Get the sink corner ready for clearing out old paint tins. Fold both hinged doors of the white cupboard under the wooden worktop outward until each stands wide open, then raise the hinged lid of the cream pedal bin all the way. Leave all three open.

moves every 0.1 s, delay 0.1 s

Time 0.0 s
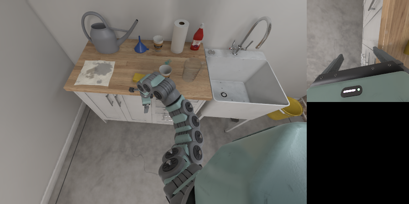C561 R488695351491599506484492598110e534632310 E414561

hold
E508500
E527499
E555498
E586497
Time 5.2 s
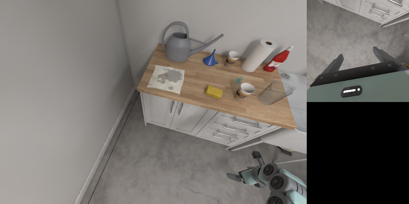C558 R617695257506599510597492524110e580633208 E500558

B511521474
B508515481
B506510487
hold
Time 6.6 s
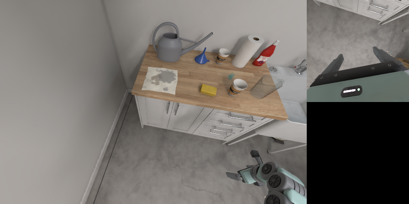C558 R618697262508599512595489530110e579635211 E500558

R497518553505478490500e488525529
R493521563506473487500e482530533
R486523570506469484500e477531535
R478525575505465482500e470534536
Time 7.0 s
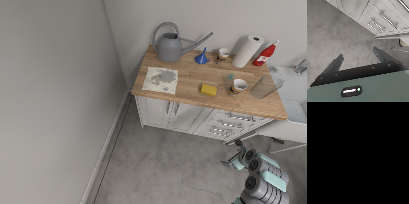C558 R616705285516596523577473558110e573646225 E500558

R468526577504462479500e462537536
R459525578504460477500e454538533
R449524575504459474500e449537528
R439522570503458472500e444536522
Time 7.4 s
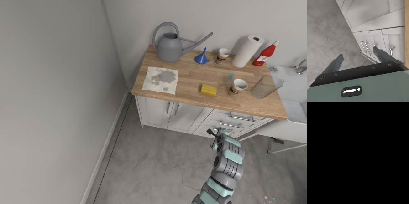C558 R602716318526588540523454586110e556661241 E500558

R429520561502458471500e441534516
R424516554502459470500e440531510
R420513544502461470500e441528503
R418510534502464471500e444524497
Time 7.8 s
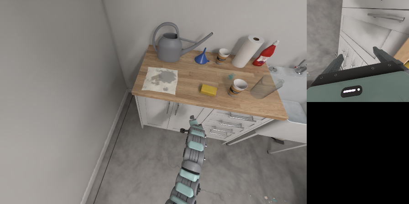C558 R573724343530575559453458578110e531674246 E500558

R419506526502466473500e448519493
R424505518502470475500e454516490
R433503512502474478500e462512488
R443500507503478482500e470509489
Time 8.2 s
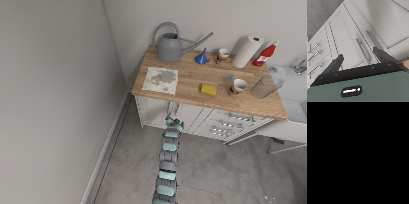C558 R540727353526563573412484545110e512680243 E500558

R456499504502484487500e478506490
R471500502502489491500e487504493
R485501501
R496501500500498499500
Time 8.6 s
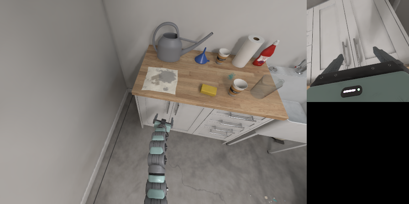C558 R524726355520557580403500525110e505682241 E500558

hold
R501500500500500500500
hold
R501501500500500500460
R505505507500500500460
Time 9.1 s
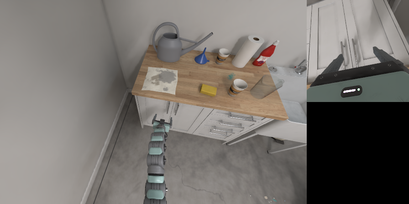C558 R523727355520557580403500524110e505682241 E500558

R511509516500500500460
R518513526
R523515531
R521517533500500500460
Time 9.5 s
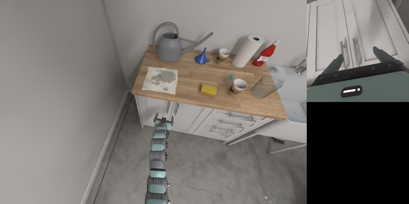C558 R529731363520557580403500524101e510681251 E500558

R514516533500500500460
R508514528499500500460
R505510523499500500460
R504507518500500500464
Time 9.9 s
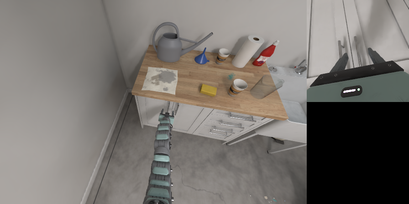C558 R535738375520557580403500524065e513678266 E500558

R503507514
R502503509
hold
hold
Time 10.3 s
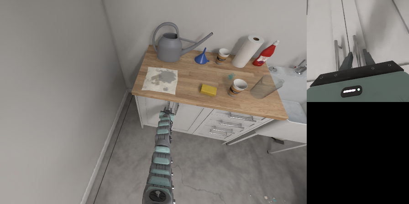C558 R536739381520556580403500524034e513676271 E500558

hold
hold
R500501500500500500466
hold
hold
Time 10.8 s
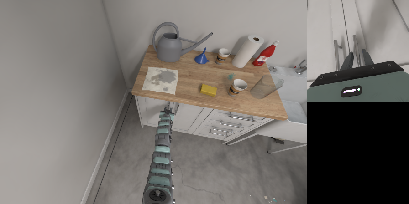C558 R536740381520557580403500524034e513676271 E500558

hold
hold
hold
hold
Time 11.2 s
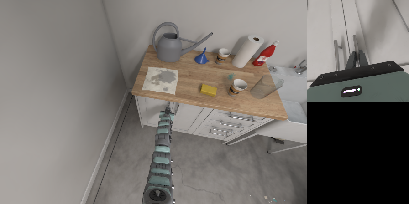C558 R536740381520557580403500524012e513676271 E500558

hold
R499500497
R497500491499501500500
R493500482499502500500
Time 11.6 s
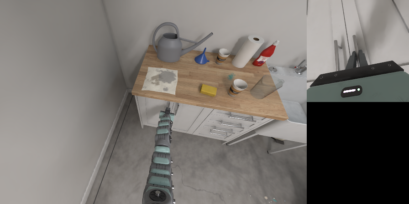C558 R535740379521557580403500525012e512677269 E500558

R488500472499502500500
R483501466499502500500
R477501462499503501500
R472501460498503501500
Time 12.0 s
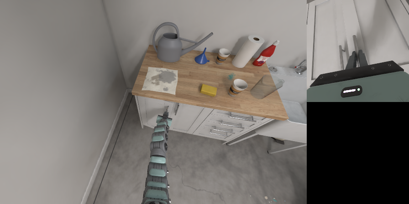C558 R528740365524558578405500530012e505682255 E500558

R468501460498503501500
R465501463498503501500
R462502466498503501500
R460502468498502501500
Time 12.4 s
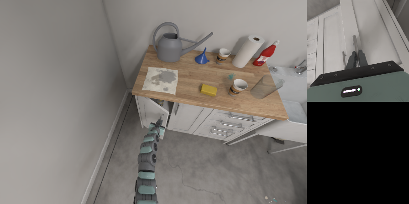C558 R514740349529560574407500536012e489683240 E500558

R457502471498502501500
R454502474498502501500
R451502478498501501500
R449502482498501501500
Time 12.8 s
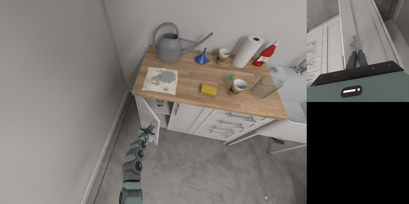C558 R495740338532562571409500541012e473680231 E500558

R446502486498501501500
R444503490498500501500
R444503495498499501500
R444503499498500501500
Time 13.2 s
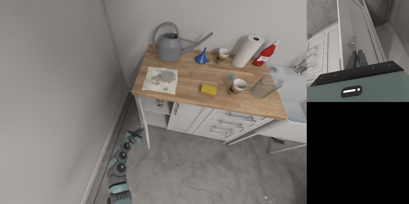C558 R474740333533564569410500543012e463677230 E500558

R443503504498500501500
R447503507498499502500
R453503510497498502500
R463503510
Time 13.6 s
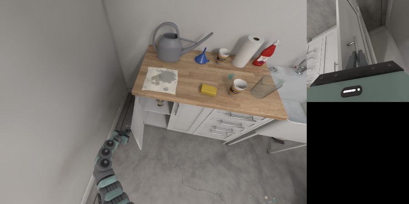C558 R453740335534566567410500544012e453673239 E500558

R471502509499499501500
R483502506
R492502503
hold
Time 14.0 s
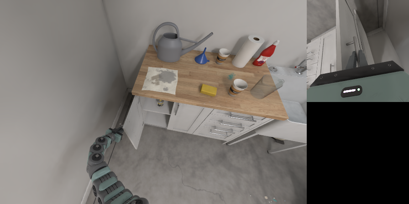C558 R444740338533567567410500544012e449670246 E500558

R500502500
hold
R500502500499499501518
hold
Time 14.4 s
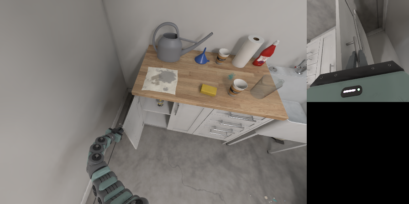C558 R444740338533567567410500544012e449670246 E500558

R500502500500500500500
hold
hold
hold
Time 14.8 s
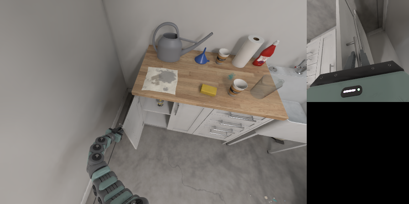C558 R444740338533567567410500544028e449670246 E500558

hold
hold
R499500498
R495500489
R490500477500499500500
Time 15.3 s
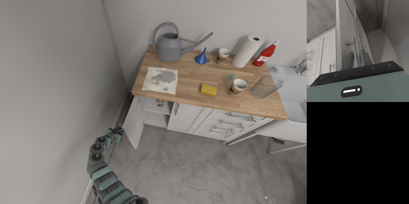C558 R444740337533567567410500544030e448671244 E500558

R486501463501497500500
R488500454503496499500
R498499451504496498500
R512500451503496498500
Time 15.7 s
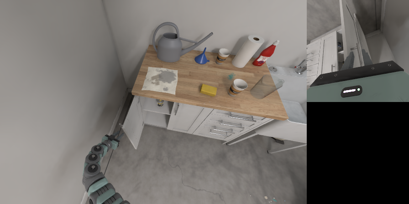C558 R439740321530565570408500540030e449674225 E500558

R531500462501501499500
R546500472499506500500e516500466
R553500486497509501500
R557500494496509501500
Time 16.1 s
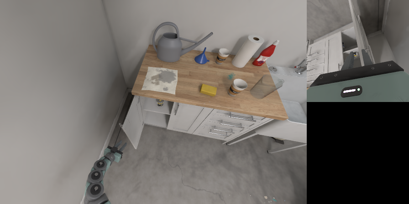C558 R453740306532566568410500543030e456674209 E500558

R556499504497507501500
R556500508498505501500
R555498514499503501500
R553498517499501500500
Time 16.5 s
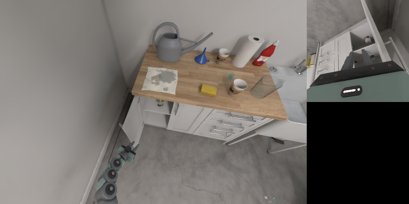C558 R477740308536570562414500551030e463675210 E500558

R552498519500499500500
R551499521500498500500
R550499524500497499500
R549497528501496499500
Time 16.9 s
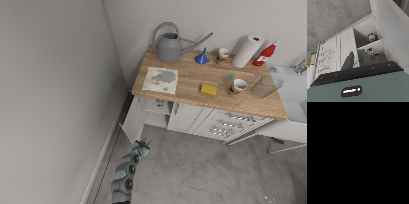C558 R499740316535570562413500549030e474678217 E500558

R548497529501496500500
R547498529501496500500
R544499531501496500500
R543500532501495500500
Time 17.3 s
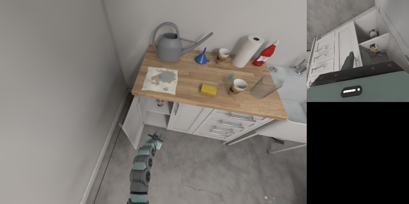C558 R519739328531569565410500544030e492683227 E500558

R541500536500495500500
R539500538500496500500
R535501540500497500500
R533502543500498500500
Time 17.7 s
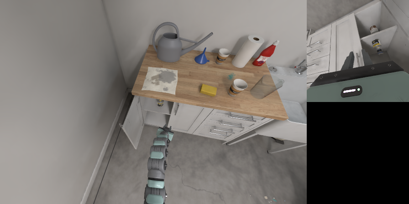C558 R537739344527569567407500538030e510682242 E500558

R529503546500498500500
R525502547
R519502544
R514501540
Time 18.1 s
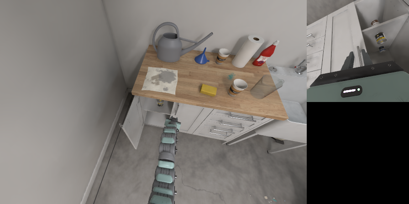C558 R550740363526568568407500536030e519677262 E500558

R510501532
R506501524
R502500514
hold
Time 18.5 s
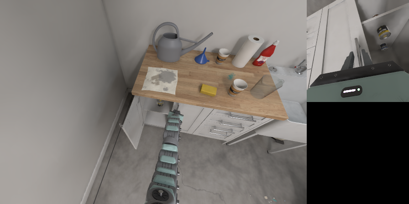C558 R554741376526568568407500536030e522672275 E500558

hold
hold
hold
hold
R500500500500500500470
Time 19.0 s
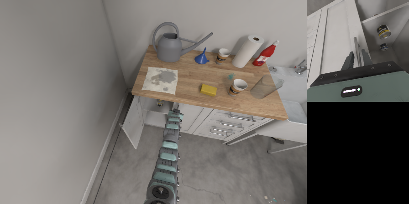C558 R554741376526569568407500536030e522671275 E500558

hold
hold
hold
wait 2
R501500500
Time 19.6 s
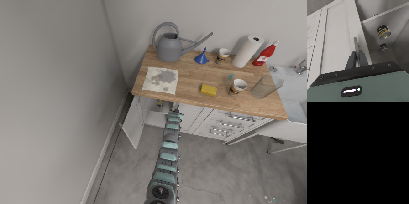C558 R554741376526569568407500536012e522671275 E500558

hold
R501500499
R500500494501498500500
R500500487501497500500
R501500475501496500500
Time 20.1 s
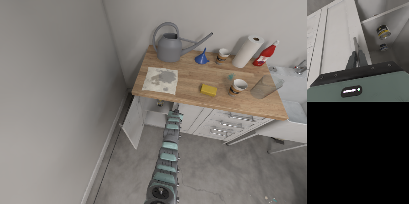C558 R554741375525569568406500534012e522673272 E500558

R502500466501495500500
R506500457501493500500
R509501453500493500500
R513501452500493500500
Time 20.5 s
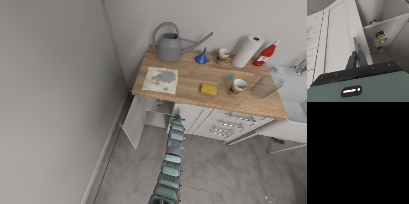C558 R554741359518568571403500524012e528679252 E500558

R517501452500493500500
R521501453499494500500
R525501455499495500500
R528501457500495500500
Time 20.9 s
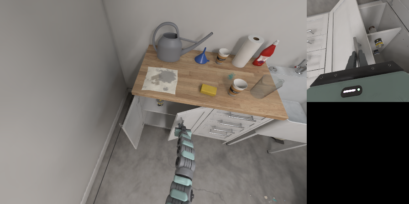C558 R561740338510568573401500513012e539678231 E500558

R532501458500495500500
R536501461500495500500
R539501463500496500500
R543502466500497500500
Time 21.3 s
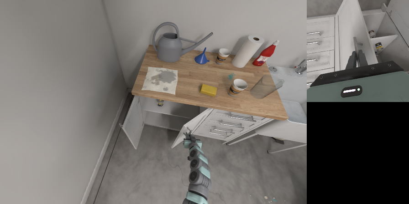C558 R574740321503567574400500504012e549675217 E500558

R546502469500498500500
R548502474499498500500
R550502477499498500500
R551502482500498500500
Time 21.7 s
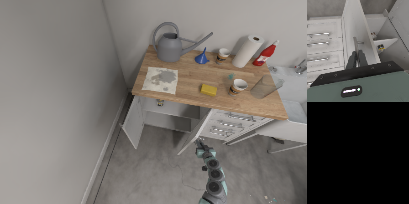C558 R592740308499567574400500499012e559673215 E500558

R552502485
R547502490500500500500
R541502494
R531502497
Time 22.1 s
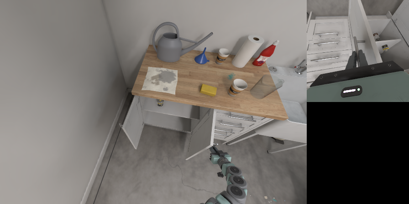C558 R613740302497566575400500496012e572667224 E500558

R522502498
R511502499499500500500
hold
R499502500
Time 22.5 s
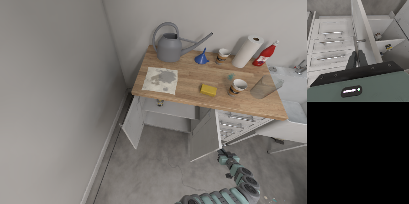C558 R621740301497566575400500496012e579662229 E500558

hold
hold
R499502500499500500518
hold
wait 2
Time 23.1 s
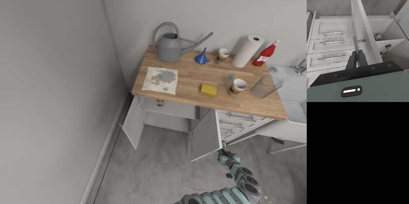C558 R621740301497566575400500496012e579662229 E500558

hold
hold
hold
hold
